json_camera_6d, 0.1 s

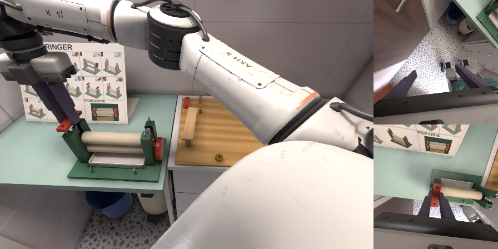R -317 -17 449, 0 74 67, 100 4 -4, 23. L -388 195 20, 0 74 67, 67 -50 55, 128. Base. Head -48 42. Camera 1335, 0 -74 -67
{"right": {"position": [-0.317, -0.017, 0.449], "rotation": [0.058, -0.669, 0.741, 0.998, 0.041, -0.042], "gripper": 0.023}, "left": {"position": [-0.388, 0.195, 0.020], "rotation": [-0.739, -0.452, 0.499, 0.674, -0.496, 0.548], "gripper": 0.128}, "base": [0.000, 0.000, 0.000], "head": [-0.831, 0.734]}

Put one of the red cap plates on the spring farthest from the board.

{"right": {"position": [-0.317, -0.013, 0.453], "rotation": [0.058, -0.669, 0.741, 0.998, 0.041, -0.041], "gripper": 0.012}, "left": {"position": [-0.388, 0.195, 0.020], "rotation": [-0.739, -0.452, 0.499, 0.674, -0.496, 0.548], "gripper": 0.128}, "base": [0.000, 0.000, 0.000], "head": [-0.830, 0.734]}
